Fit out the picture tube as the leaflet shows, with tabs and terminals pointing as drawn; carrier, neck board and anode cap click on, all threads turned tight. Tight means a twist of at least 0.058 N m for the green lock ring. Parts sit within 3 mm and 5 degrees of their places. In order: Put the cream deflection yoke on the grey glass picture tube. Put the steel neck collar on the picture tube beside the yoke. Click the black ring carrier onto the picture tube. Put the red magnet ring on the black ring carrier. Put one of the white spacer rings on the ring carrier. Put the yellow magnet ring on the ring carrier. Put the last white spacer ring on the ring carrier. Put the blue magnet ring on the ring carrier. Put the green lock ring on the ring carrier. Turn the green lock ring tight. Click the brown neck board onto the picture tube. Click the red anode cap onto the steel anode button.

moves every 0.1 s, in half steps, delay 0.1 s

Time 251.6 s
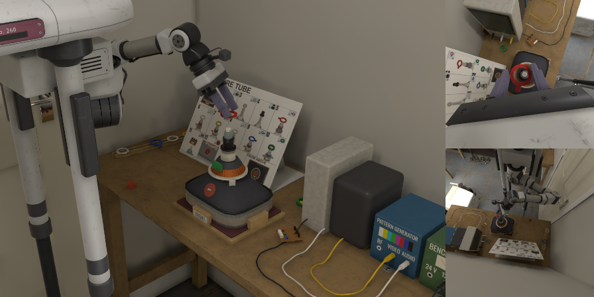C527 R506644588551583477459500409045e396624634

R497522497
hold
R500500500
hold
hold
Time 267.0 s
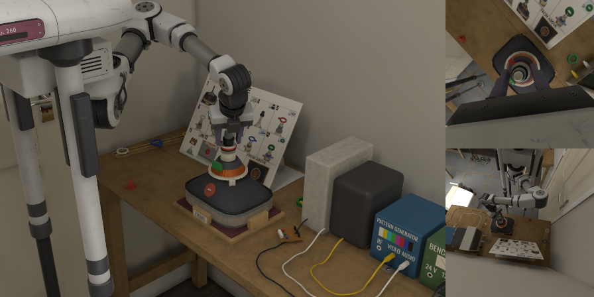C527 R503663590493591540598499520055e447588631

hold
hold
R501474489
R504448478
R505432469
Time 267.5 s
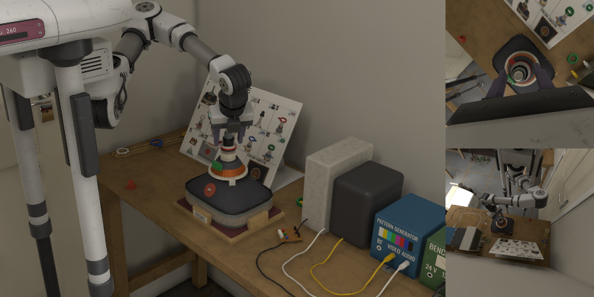C527 R503660589493591540598499520055e447585630

R504430472498502501500
R499432484496506499500
R492440502491508499500e462492506
R477458539489510499500e424516524
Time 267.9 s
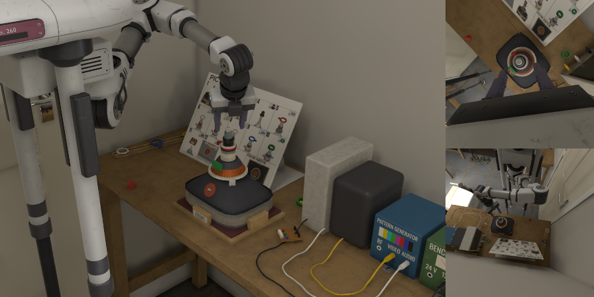C527 R504646584494592538598499517055e445580628

R464476572487512500500e391534532
R454494594489512499500e373546529
R454506600491510499500
R454514600492508500500
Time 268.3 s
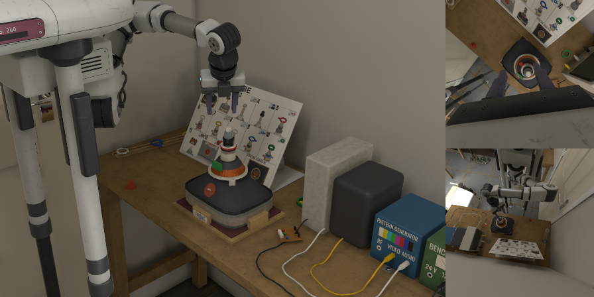C527 R496642599498595531600499510055e421589634

R456518600492508500500e384518490
R456520602492508500500e393510481
R456520602494508500500e406522481
R458524599494508500500
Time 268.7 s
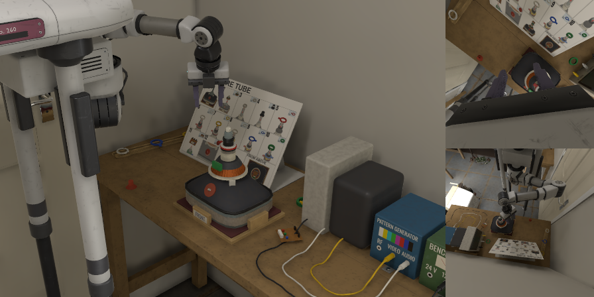C527 R487646619500597525600499504055e399594631

R458526601494508500500
R458528601494506500500
R458530599494506502500
R460532599494506502500
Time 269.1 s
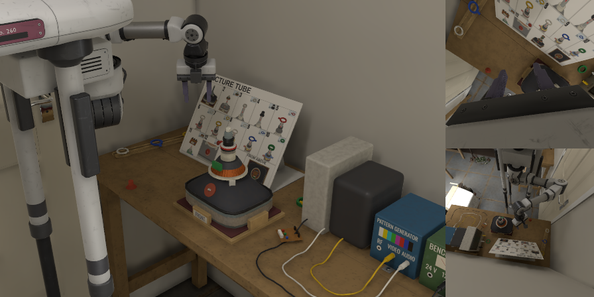C527 R479651639501598520600499499055e387602628

R462534600494508500500
R464536599494508500500
R463536597496508499500
R465540597494506502500
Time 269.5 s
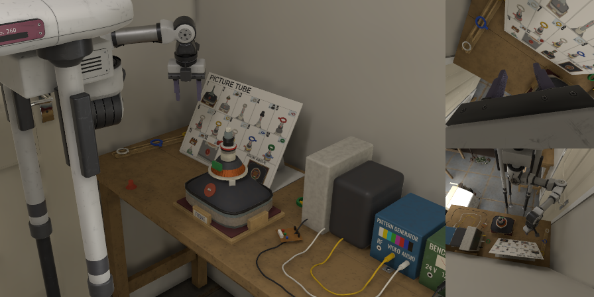C527 R471658659501599515600500494055e383608627

R466542599494506502500
R468546598494508502500
R469548596494508500500
R472552592494508500500
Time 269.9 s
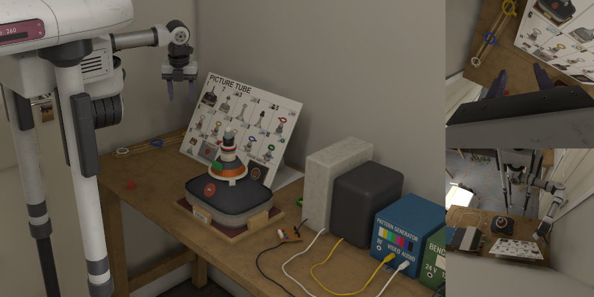C527 R464667679501599511599500489055e385613629

R476556591494506502500
R482562589494508502500
R487568586492508502500
R497576576492508500500
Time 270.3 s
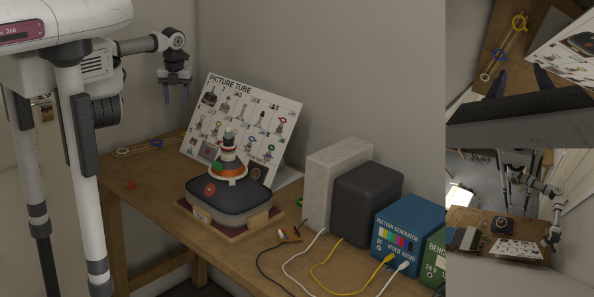C527 R459679697501600505599500484055e394620633

R506580565494508502500
R512570545496508501500
R514550525
R512526511498502501500
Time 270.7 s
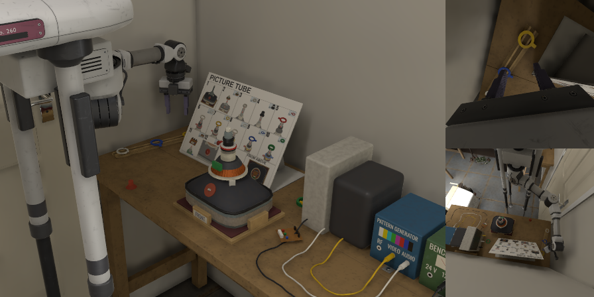C527 R459693709500600500598500479055e406627636

R506508505
hold
hold
R508512504496496501500
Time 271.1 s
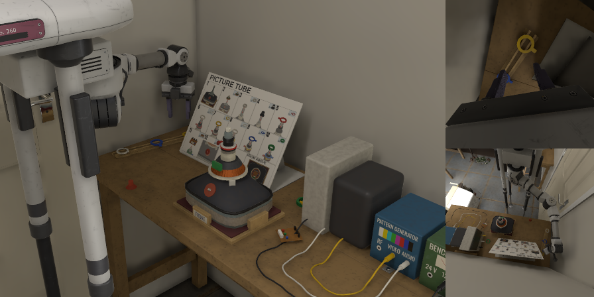C527 R460695710499600500598500478055e408627637

R513526508490490501500
R519542513
R517550516496496501500
R515548514
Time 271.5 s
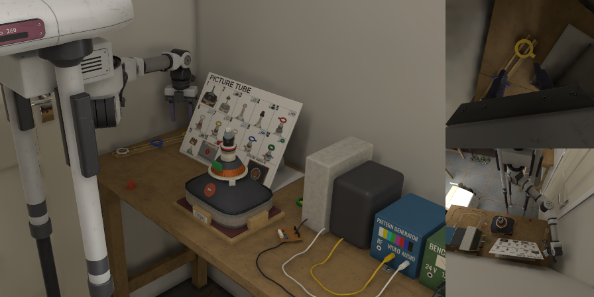C527 R463702712499600495598500483055e418631638

R514542512
R509524508
hold
hold
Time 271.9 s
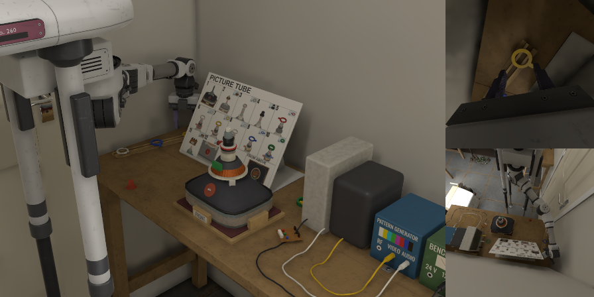C527 R465708713499600495599500483055e425634637

hold
R506518506
R512536513
R514538510
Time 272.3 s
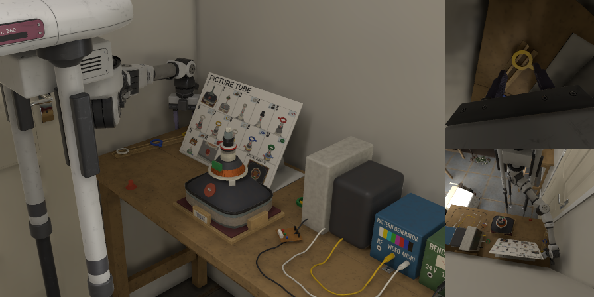C527 R466711715499600495599500483055e430635637

R509524508
R503514503
R503508503
R503504501
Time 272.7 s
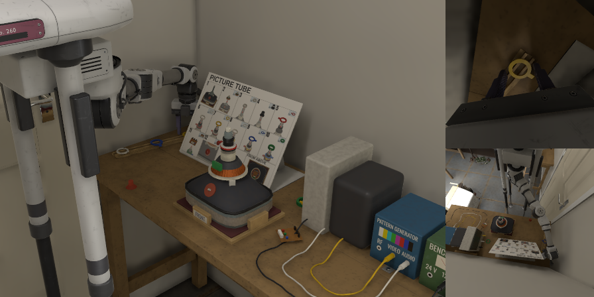C527 R467715716499600495598500483055e436637636

hold
hold
R498500501500500500496
hold
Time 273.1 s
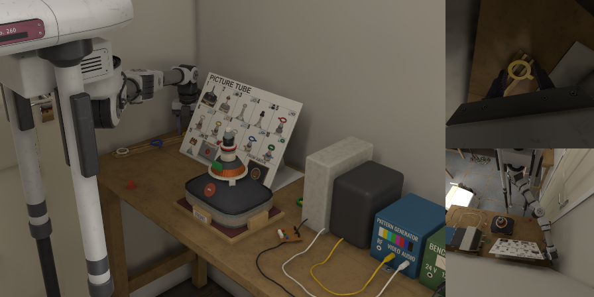C527 R467715716499600495598501483055e437637636

hold
hold
R500500500500500500496
hold
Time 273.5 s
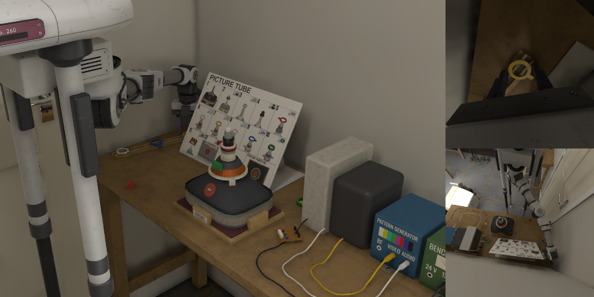C527 R467715716499600495598500483047e437637636

R500500500500500500496
hold
R500500500500500500496
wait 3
R494476494
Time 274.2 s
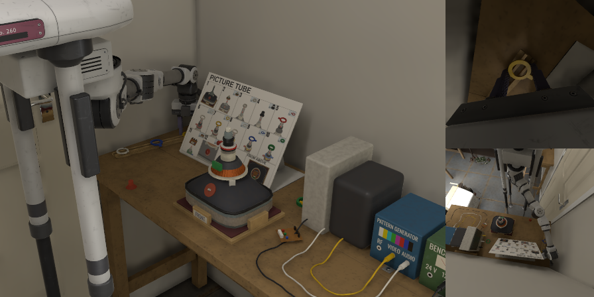C527 R467715716499600495598500483045e437637636

R485450486
R476432482
R474432479
R477432480
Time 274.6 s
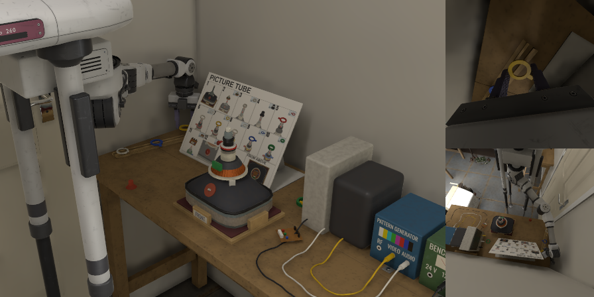C527 R464704713499600495598501483045e420631638

R477430480
R477424474500508500500
R478416463500518500500e435464493
R485410446500526500500
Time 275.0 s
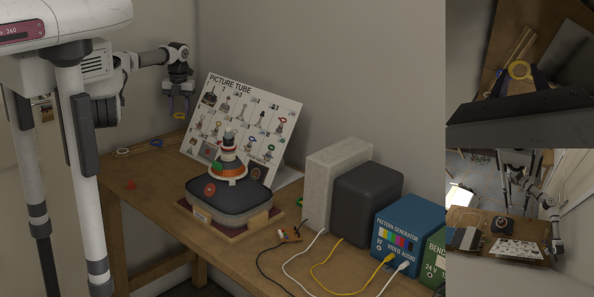C527 R459689707498600496597501477045e407624637

R496410432497528499500
R508418418498530501500
R516426411498530501500
R525436404498530501500
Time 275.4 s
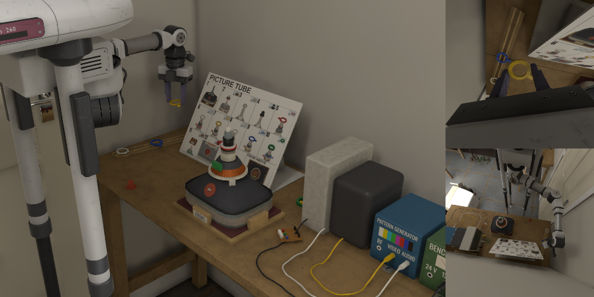C527 R460672692497600496591501458045e394616633

R530444401498528501500
R537452398498528501500
R539456398497528499500
R543458396497528499500
